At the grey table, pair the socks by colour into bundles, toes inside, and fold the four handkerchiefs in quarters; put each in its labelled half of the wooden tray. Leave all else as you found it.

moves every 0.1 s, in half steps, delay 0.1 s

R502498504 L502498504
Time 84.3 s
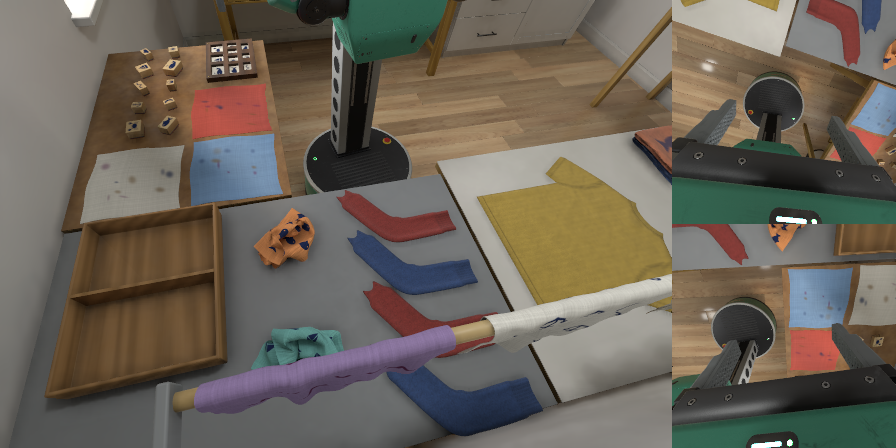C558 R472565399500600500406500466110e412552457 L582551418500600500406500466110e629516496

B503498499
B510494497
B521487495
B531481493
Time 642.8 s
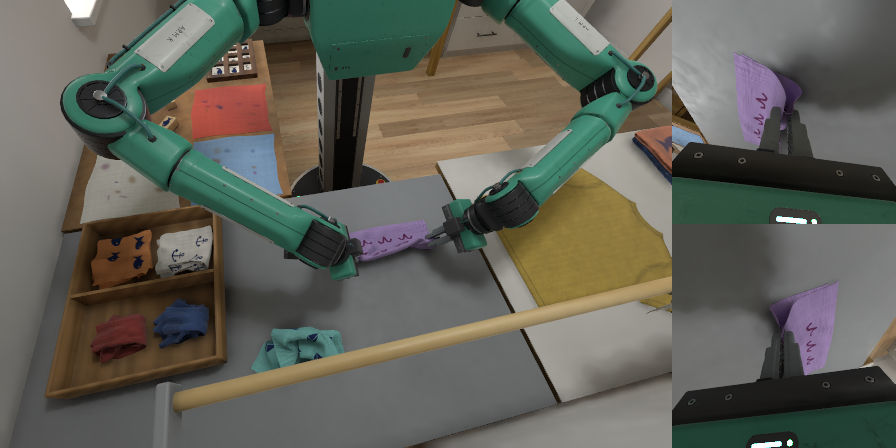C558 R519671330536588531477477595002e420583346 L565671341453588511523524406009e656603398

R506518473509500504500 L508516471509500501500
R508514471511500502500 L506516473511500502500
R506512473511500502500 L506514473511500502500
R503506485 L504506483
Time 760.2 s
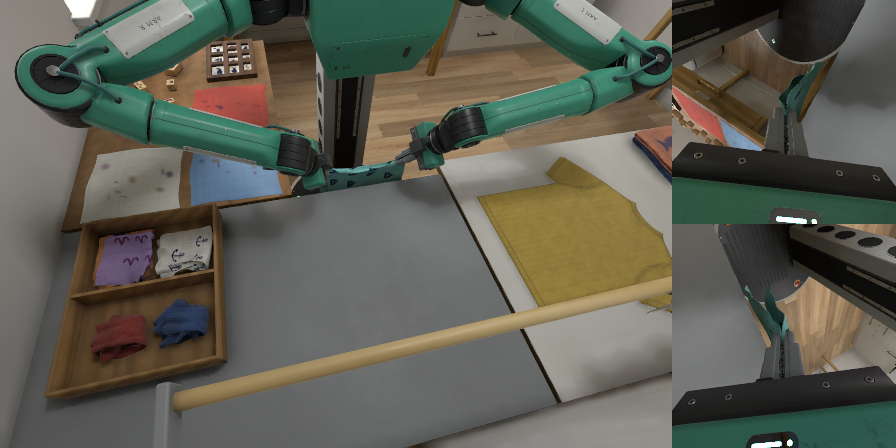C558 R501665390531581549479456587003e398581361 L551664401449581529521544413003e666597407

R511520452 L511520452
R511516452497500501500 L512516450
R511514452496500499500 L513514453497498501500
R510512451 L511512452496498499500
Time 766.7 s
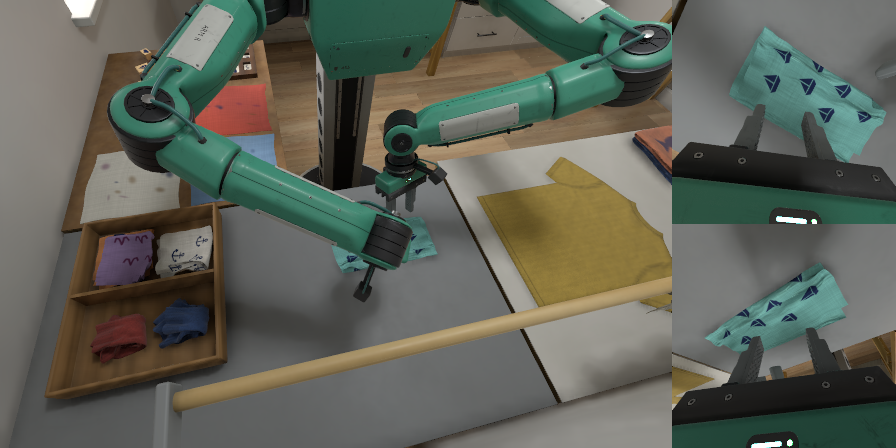C558 R530657331507591542402500518052e440579338 L547661355517595473415500447045e622571370

R525506520500470500505 L474512509491524496500
R527508521500470500500 L473518508491524496500
R529512525500468500503 L470524508492524497500
R532514527500468500500 L469528506494524498500
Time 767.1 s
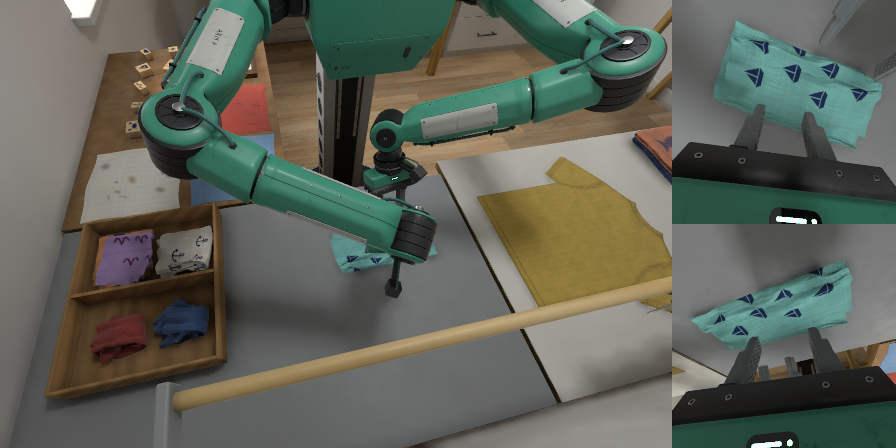C558 R535659335497590543400500494060e449581336 L541664356514592464407500464045e615572368

R531514526500472500500 L472526505493520500500
R519510518500482500500 L482516505496512499500
hold
hold
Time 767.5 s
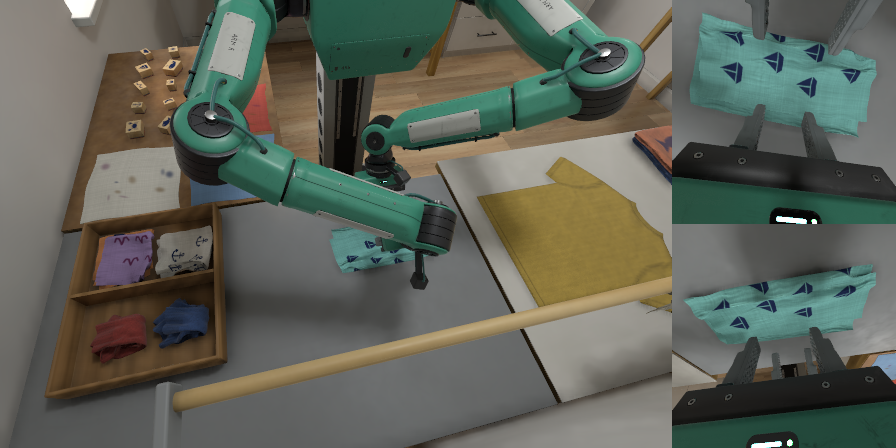C558 R540662340490590542403500477060e459583336 L536669357510591459403500476045e610575367

hold
L504512498
L507524493
L506528495
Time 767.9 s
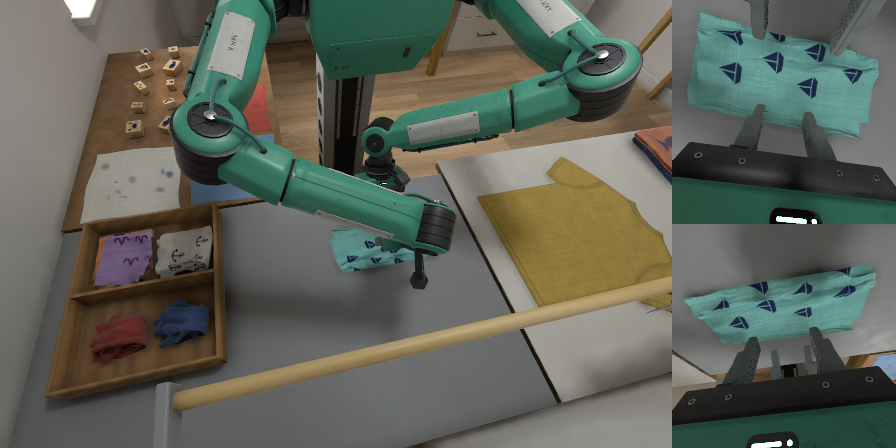C558 R540662340490590542403500476060e459583336 L536671356510591460403500476045e610576367

L504528498
L503530499
L502528501
L499516502
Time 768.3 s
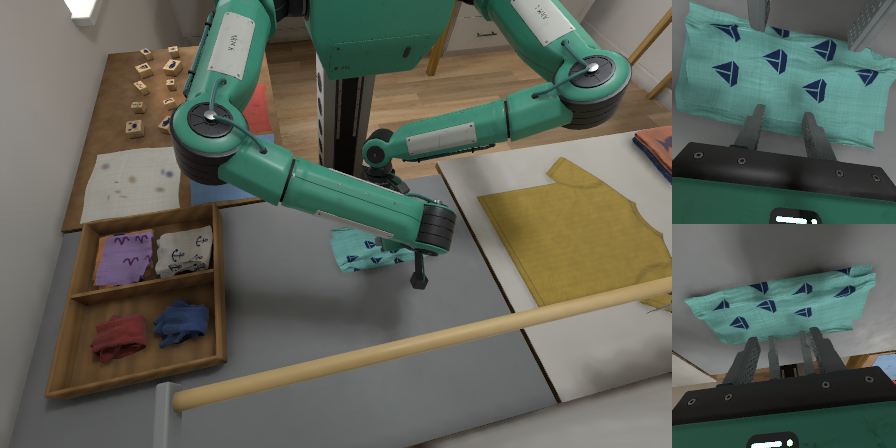C558 R540662340490590542403500477060e459583336 L537678355510591460403500476045e610580367

hold
hold
L501502503499500502494
hold
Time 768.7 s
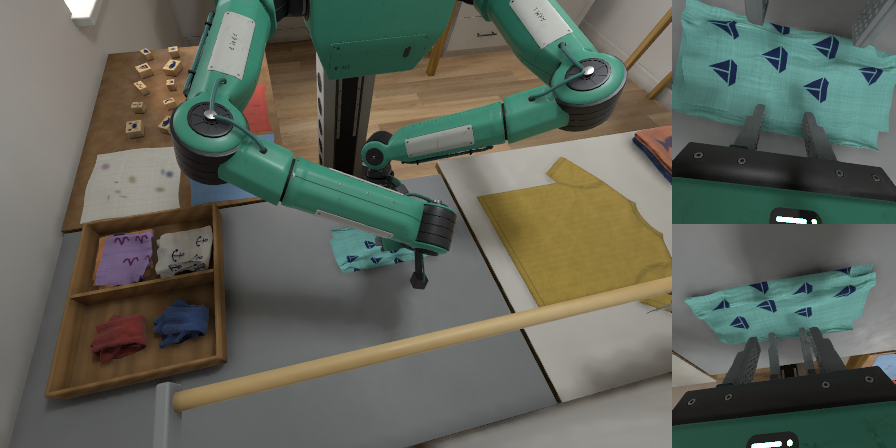C558 R540662340490590542403500477060e459583336 L537679355511591459403500476045e609581367

hold
L499502502502500501500
L499502502502500501493
hold
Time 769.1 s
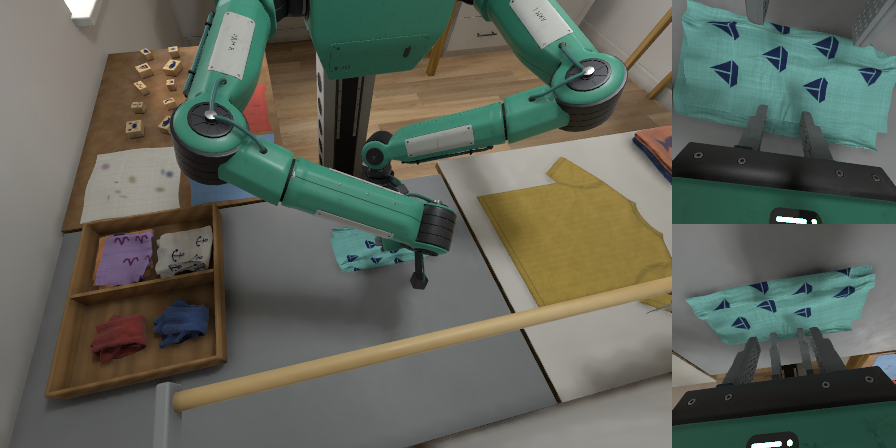C558 R540662340490590542403500477060e459583336 L537679355510591459403500476039e609581367

L501502503499500502493
hold
hold
L500502500502500501493
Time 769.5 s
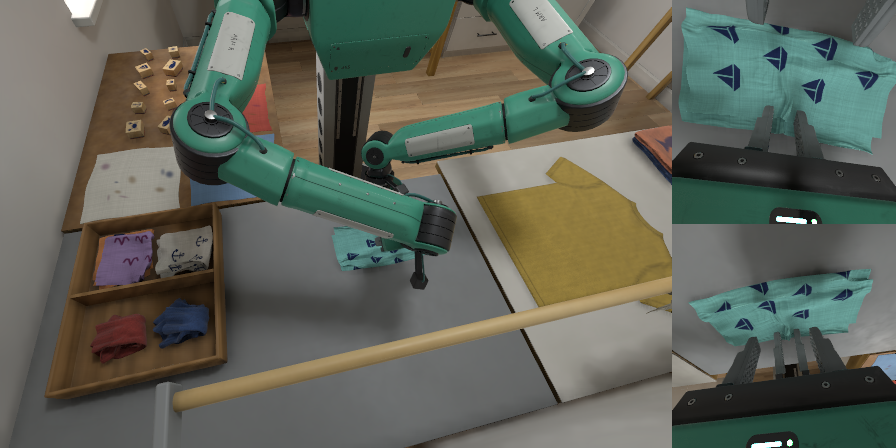C558 R540662340490590542403500477060e459583336 L537679355510591459403500476025e609582367

hold
hold
hold
L501502503500500500494
L501500503
